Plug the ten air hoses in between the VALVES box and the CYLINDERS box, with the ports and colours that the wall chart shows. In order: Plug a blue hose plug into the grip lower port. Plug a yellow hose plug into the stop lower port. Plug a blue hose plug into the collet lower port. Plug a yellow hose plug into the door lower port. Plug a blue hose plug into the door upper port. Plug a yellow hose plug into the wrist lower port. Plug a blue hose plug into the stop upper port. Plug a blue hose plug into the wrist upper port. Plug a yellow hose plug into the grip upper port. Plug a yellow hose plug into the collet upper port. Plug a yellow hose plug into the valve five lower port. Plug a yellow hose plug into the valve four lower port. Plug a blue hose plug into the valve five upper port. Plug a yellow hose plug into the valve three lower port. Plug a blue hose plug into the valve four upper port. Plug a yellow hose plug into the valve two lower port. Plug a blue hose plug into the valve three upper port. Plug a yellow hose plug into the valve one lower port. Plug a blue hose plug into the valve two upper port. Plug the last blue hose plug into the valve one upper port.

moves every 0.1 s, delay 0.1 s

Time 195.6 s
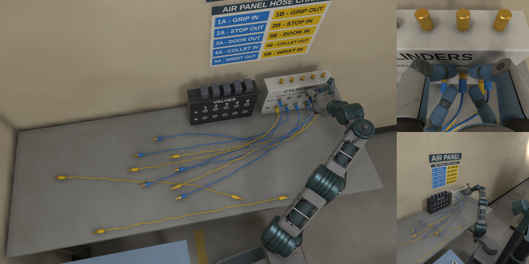C563 R618773431487568572578552466030t500476656i523500656m500525656r475500656e598740325

R500503500503500501500t500496502i505500502m500502502r498500502
R501506497509500502500m500505503
R501506496511500502500t500494502
hold
hold
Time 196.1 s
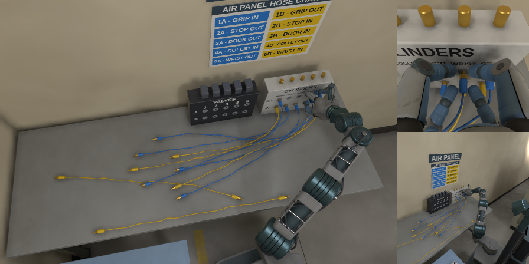C563 R618775430485559579577557472035t500473657i527500657m500526657r474500658e594740321

Rr499500500
Rm500501500
hold
R500501500501500500500
R500503498506500501500
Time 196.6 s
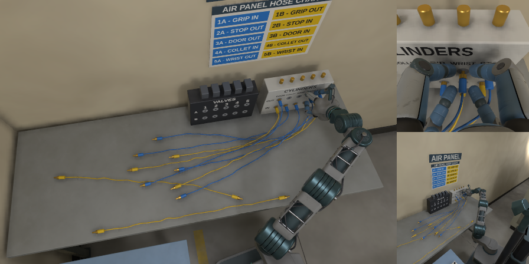C563 R618775430485559579577557472036t500472657i527500657m500527657r473500658e594740321

R500506497512501502500
R501507496514501503500
R501508496513500503500
R502505497508500502500
hold
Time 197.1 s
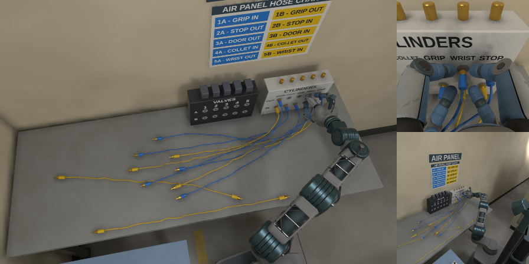C563 R619777429484541590575565484035t500472657i528500657m500527657r473500658e592741316

hold
R500501500500500500500t500505500i495500500m500496500r506500500
hold
Ri495500500m500496500
Rt500501500i499500499m500499500r502500499
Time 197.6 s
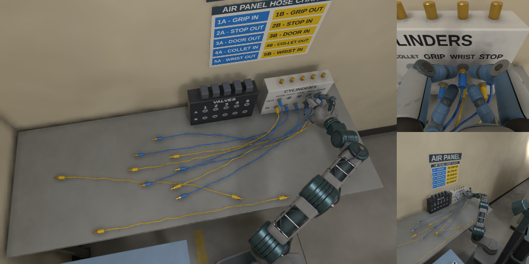C563 R619778429484541590575565484027t500477657i523500658m500523657r478500658e592741316

Rt500506498i490500496m500491497r510500496
Rt500501500i499500500m500499500r502500500
Rt500508497i488500495m500488495r512500495
Rt500514493i479500489m500480489r521500488
Rt500515493i478500488m500479488r523500487
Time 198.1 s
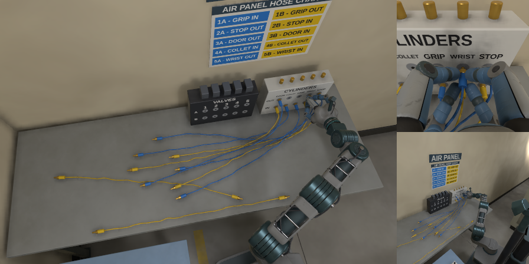C563 R619777429484541590575565484011t500485655i515500654m500515654r486500655e592741316

Rt500512493i479500487m500480488r522500486
R500500500t500508496i484500492m500485492r517500491
Ri484500491
hold
Rr517500490
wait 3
R500500501
R500499502
R499500505
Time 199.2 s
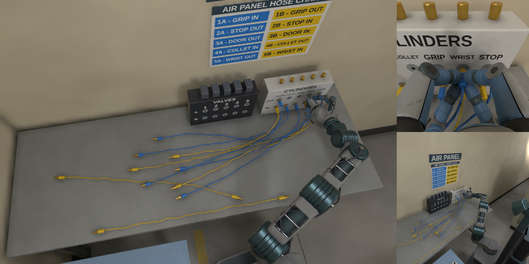C563 R619777429484541590575565484009t500485654i514500654m500514654r486500655e592741316

R498500506t500511495i480500489m500482489r520500488
R498500507t500512493i478500486m500479487r523500485
R498500508t500514492i475500484m500476484r526500483
R498501509
R497501509
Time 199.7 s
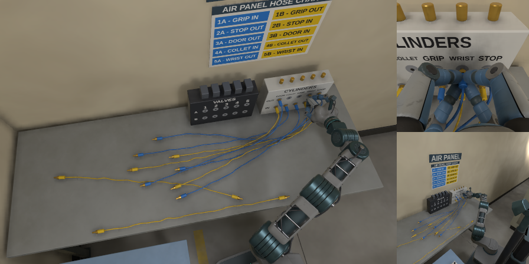C563 R619777429484541590574565484008t500486654i514500654m500514654r487500655e593741317

R497501510
hold
R497501510
R497501511
R497501512
hold
R497501512
R497501510t500511494i480500488m500480488r522500486
R497500507t500501499i493500496m500493496r508500495
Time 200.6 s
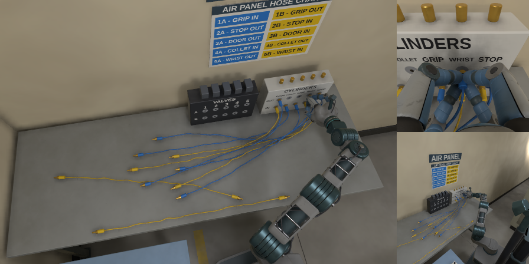C563 R619777430484541590574565484008t500486654i513500654m500514654r486500655e593741317

R498500504t500491503i508500502m500507502r493500501
R499500501t500488504i512500504m500511504r488500503
R499500496t500488504i514500504m500513504r487500503
R501499490t500494502i509500503m500511503r491500502
R502499491i503500501m500509502r497500501
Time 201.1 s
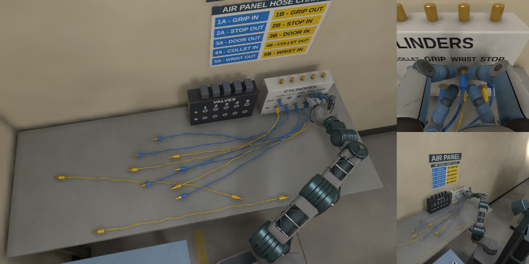C563 R618777428484541590575565484032t500474658i526500657m500525658r474500657e592740315

Rt500501500
Rr501500500
Rm500501500
hold
Rm500499500
Rm500498500
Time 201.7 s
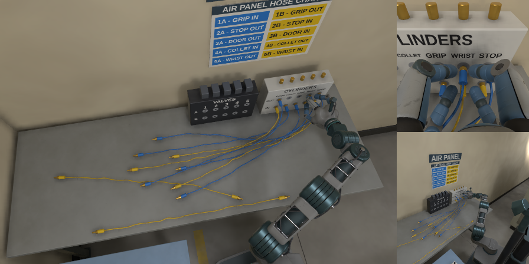C563 R619777427484541590575565484035t500475658i526500658m500529658r474500658e592740315

Rt500499500i501500500m500499500r499500500
R500501502t500498500i502500500
R499502506t500501500i499500500m500498500r502500500
R499502507t500505500i495500500m500494500r506500500
R499500504
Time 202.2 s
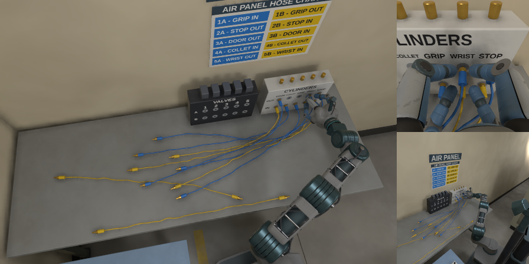C563 R619778429484541590575565484032t500475658i525500658m500526658r475500658e592741316

Rt500501499i498500499m500497499r502500499
Rt500507497i489500495m500488495r511500495
Rt500505500i495500500m500494500r505500500
Rt500503501i497500501r503500501
Rt500502501i500500502m500499502r496500502
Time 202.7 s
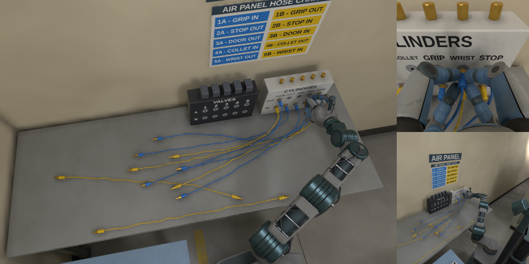C563 R618777429484541590575565484015t500482657i517500657m500517657r483500657e592741316

Rt500504501i497500501m500496501
Rt500505500i496500500m500495500
Rt500499500i495500500m500494500r498500500
Rt500506497i492500496m500491495r508500497
Rt500515492i480500489m500479487r521500490
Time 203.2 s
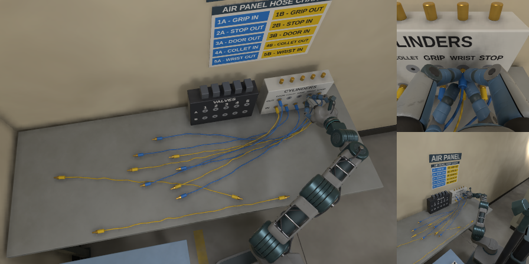C563 R619777429484541590575565484011t500483658i515500658m500514659r480500657e592741316

Rt500521489i472500482m500471480r529500484
Rt500517491i478500486m500476485r521500488
Ri477500485m500475484r521500487
Rt500519489i474500483m500472481r524500485
Rt500521488i471500481m500469479r527500483
Rt500522487i470500479m500468477r528500481
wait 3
R500499500
R500499502
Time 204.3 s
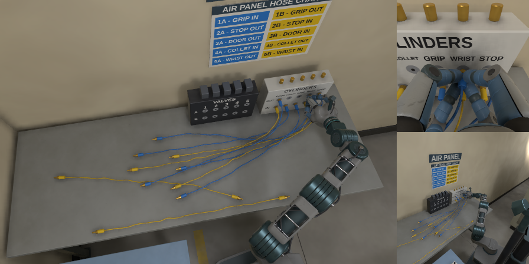C563 R618777429484540590575565485008t500486657i513500657m500513658r485500656e592741316

R499499504
R499500505t500520488i473500482m500471480r525500484
R499500506t500522487i471500480m500468478r528500482
R499500507
R498501508i471500479
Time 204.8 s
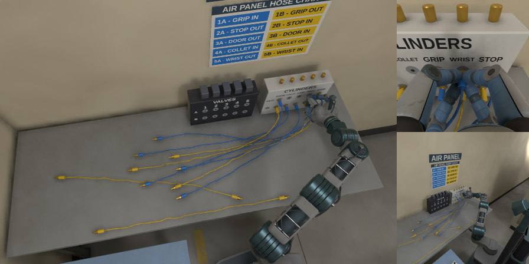C563 R619777430484541590575565484008t500486657i513500657m500513657r485500656e593741317

R498501508
R498501509
R498501509
R498501509
R497501510
hold
R497501511
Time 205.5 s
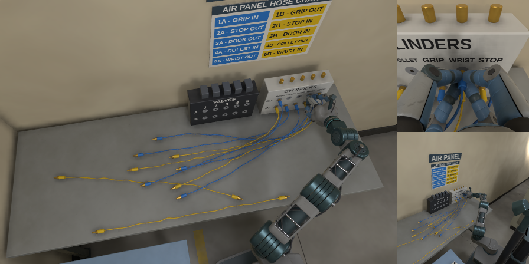C563 R619777430484541590574565484008t500486657i513500656m500513658r485500656e593741317

Ri471500480
R498501506t500518489i475500483m500473481r524500485
R499500503t500505495i491500493m500489491r510500494
R499500499t500492500i507500500m500507499r494500501
R500500496t500489501i512500501m500512500r489500502
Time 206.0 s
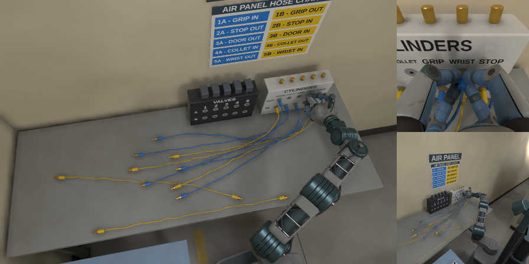C563 R618777431484541590575565484009t500485656i514500656m500514657r485500655e592741317

R501499492t500488502i513500502m500514501r488500502
R502499489t500493501m500512501
R502500492t500498501i504500501m500509501r497500501
R501500496t500501500
Ri499500500r501500500
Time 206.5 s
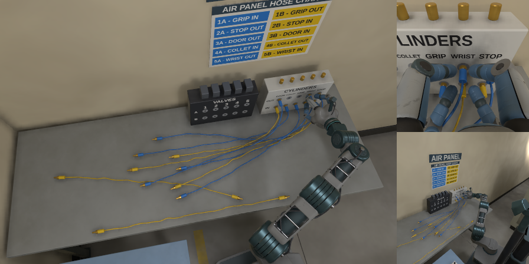C563 R619777427484541590575565484036t500474658i527500658m500529657r474500658e592740315

hold
Rm500500501
Rm500499501
R500499498t500498500i502500500m500500501r498500500
R502496492498500499500m500500499
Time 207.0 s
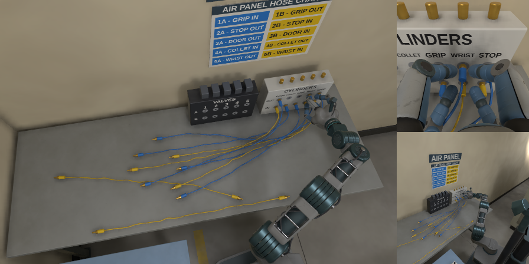C563 R619777427484541590575565484036t500474658i526500658m500529658r474500658e592740315

R503491485495500499500
R504480479491500499500
R501473475488501498500t500497500i503500500m500502500r497500500e496488491
R490477469488502498500
R477487464489504498500m500501500
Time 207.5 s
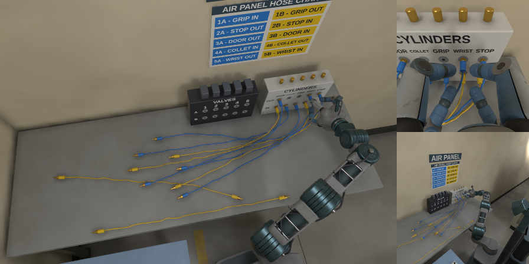C563 R619768415487555583576559473040t500471658i529500658m500530657r471500658e588734309

R465495460489505498500
R459500457488506498500
R456504456486506499500
R455507457485506499500
R455508458485507499500
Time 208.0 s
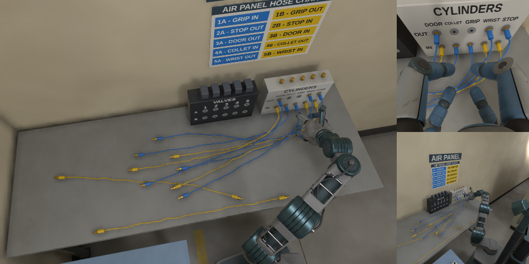C563 R598769392496571570573550454042t500470658i530500658m500530657r470500658e563725291

R454509458484507499500
R455509458484508500500
R455510459484508500500
R454511459484507501500
R455512459484507501500
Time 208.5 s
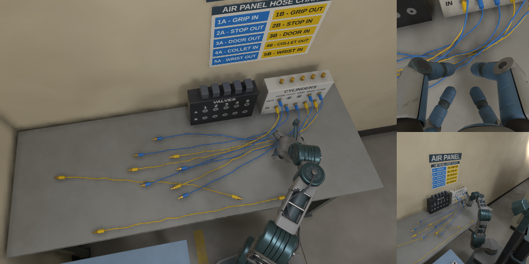C563 R575774370503587549566535433042t500470658i530500658m500530657r470500658e546723273

R456513459484507501500
R454513460484507502500
R455515460484507502500
R456516460485507502500
R455517460486507503500
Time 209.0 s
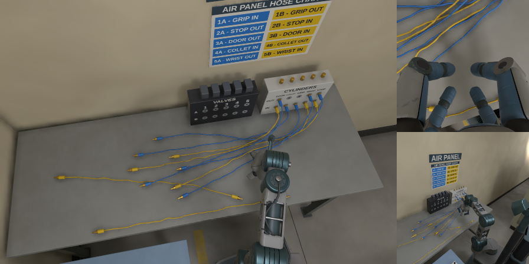C563 R552782348505597523555517418042t500470658i530500658m500530657r470500658e540722262

R457518462487506503500
R462519466488505503500
R469520472490504502500
R478518481492503502500
R487515489495502502500
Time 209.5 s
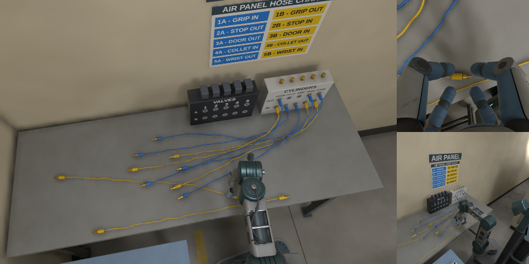C563 R534792332502600504546503411042t500470658i530500658m500530657r470500658e539722257

R495509495
R499503498499501501500
hold
hold
R500501500t500502500i498500500r502500500
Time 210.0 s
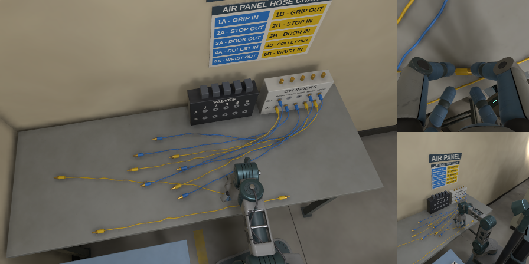C563 R532794330501600502545501411042t500470658i530500658m500530657r470500658e539722257

R500506500500499500500t500502499i496500499m500498499r503500499
R501512501500498500500t500505498i492500497m500493498r508500497
R501514501t500501499i498500499m500499499r502500499
R500513500t500503499i495500498m500496499r505500498
R500508499t500508501i498500501m500493501r507500501
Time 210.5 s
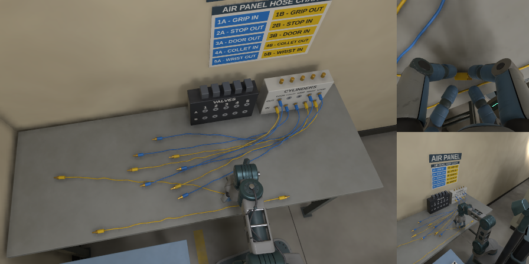C563 R532799330500600502546501411035t500473656i525500656m500527656r475500656e539722258

R500505500i493500501m500492501
Rt500502502i499500502r501500502
Rt500502501i497500501m500497501r502500501
R500500500t500501500i499500500m500499500r501500500
Rt500506497i494500497m500495497r507500497
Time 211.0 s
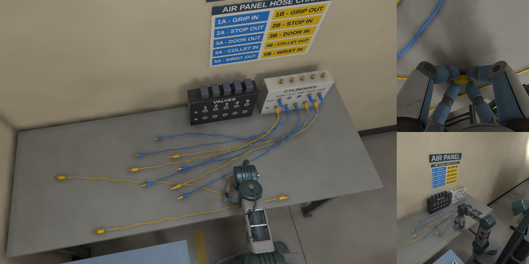C563 R532801330500600502546501411020t500480658i521500657m500520657r480500657e539722258

Rt500503499i498500499m500498499r502500499
R501500500t500500501i499500501m500500501r500500501
R509500501500498500500t500499500i499500500m500500501r501500500
R518500503500496500500t500503498i494500498m500495498r506500498
R529500506500494500500t500503498i495500498m500495498r505500498
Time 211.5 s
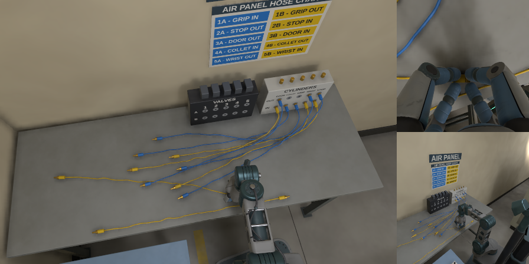C563 R536801331500600502549502413015t500483656i517500656m500517657r484500656e539722259

R536500510500491500500i497500499m500497499
R541500513500489500500t500502500i498500500m500498500r503500499
R543500516500488500500t500503499i498500499m500498499r504500498
R543500517500487500500m500497499r505500498
R543500518500486499500i499500499m500499499r504500498
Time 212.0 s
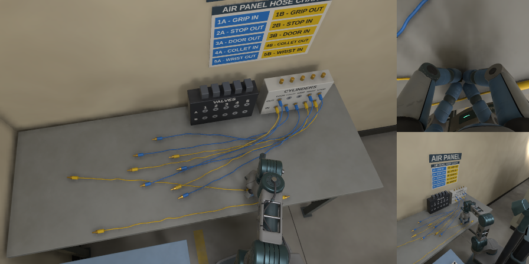C563 R557801338499600502566502425009t500484656i513500655m500513655r485500656e542722267

R543500519500486499500t500501499i502500500m500501500r502500499
R542500519500486500500t500501500i503500501m500503501r501500500
R542500520500486500500t500500501i504500501r499500500
R542500519500487499500t500501500i501500500m500501500r502500499e516506529
R540500518500488499500r502500499e516508526
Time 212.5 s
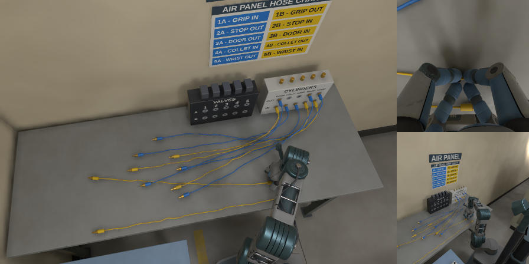C563 R580801348499600501583501444011t500484657i516500655m500515655r485500656e550724283

R537500516501489500500i500500501m500501501r501500500
R532500514501492500500i501500501
R524500509501495499500t500500501m500502501r500500501
R512500504i501500501
R504500502500499500500t500498501r499500500
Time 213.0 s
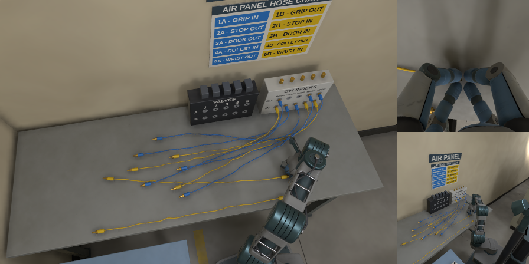C563 R594801354499600502589501455013t500484657i516500656m500516656r485500657e557726291

R500500501500500500500t500497500i502500501m500502501r497500500
Ri502500501m500502501
hold
Rr499500501
hold
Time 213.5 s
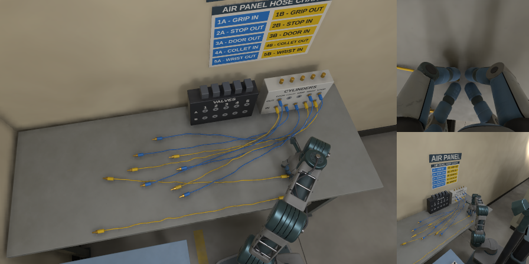C563 R594801354499600502589501455018t500481657i518500657m500518657r482500658e558726292

Rt500497500i503500500m500504500r497500500
R500498500t500493500i507500500m500508500r493500500
R500496500
R500490500i505500500
R500484500
R500484500503506501500
R499488500507515502500
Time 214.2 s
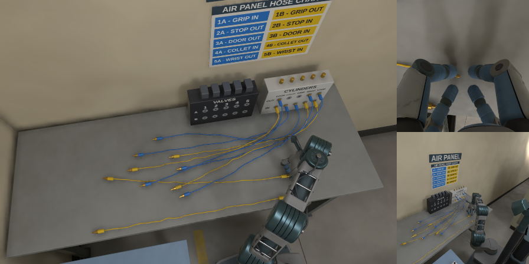C563 R594796354499600502589502454032t500474657i525500657m500526657r475500658e557725290

R497491499511522502500
R495492499513525502500
R494493500514526501500
R494494500513527499500
R493495500513527498500
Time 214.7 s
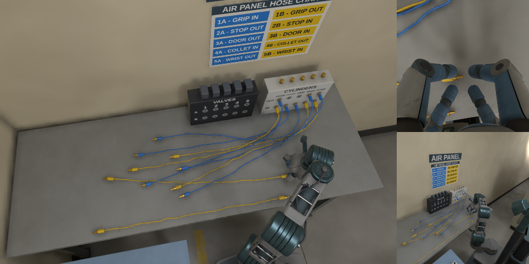C563 R592791355503597523562517424032t500474657i525500657m500526657r475500658e550723278

R493495500513526496500
R493496501513526494500
R491496501512527493500
R491497501511527492500
R491497501510527491500
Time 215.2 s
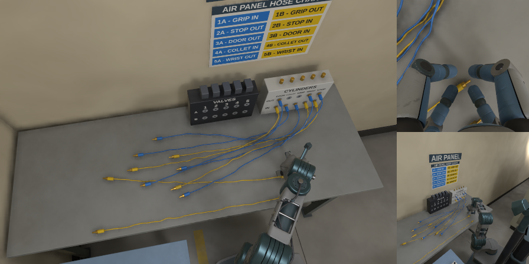C563 R589789355526589538522533408032t500474657i526500657m500526657r475500658e541722265

R490498502509527490500
R490499503508527489500
R490501503507525488500
R490502503505523488500
R492503502503519490500
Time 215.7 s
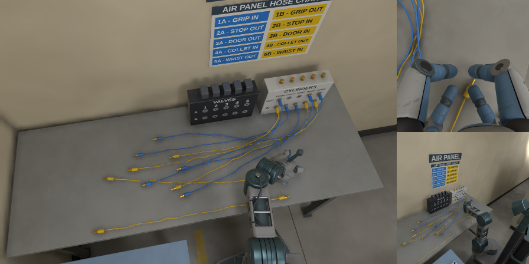C563 R585788356558575531486548413032t500474657i526500657m500526657r475500658e538724273

R495504502502514493500
R498503501501508495500
R499502501
hold
hold
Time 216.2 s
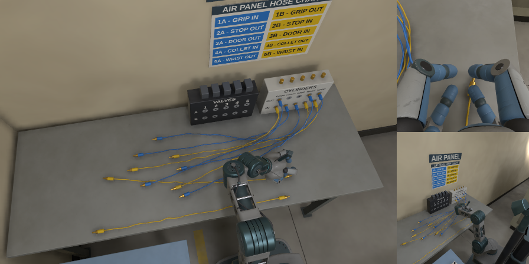C563 R584789357570568522475552418032t500474657i526500657m500526657r475500658e534727281

R501501496500507500500
R502502491500513500500
R502503490499515500500
R502502491499514500500
R501502495500509500500
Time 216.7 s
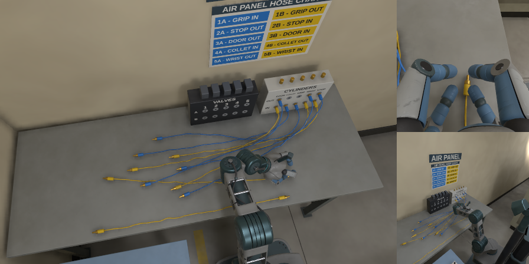C563 R584790353572568510462552423032t500474657i526500657m500526657r475500658e533729288

hold
hold
hold
R501506500
R501513500499499500500
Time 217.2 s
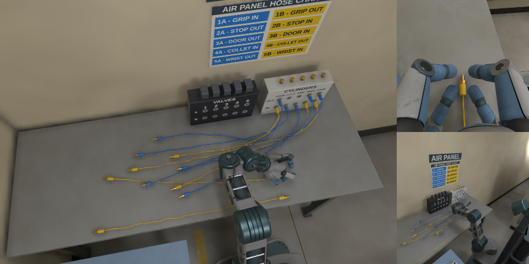C563 R585790352573568506457552426032t500474657i526500657m500526657r475500658e533730290

R501518500e497507499
R500519500e495512498
R499515500e495514498
R500510500t500504500i495500500m500496500r505500500e497511498
R500507500
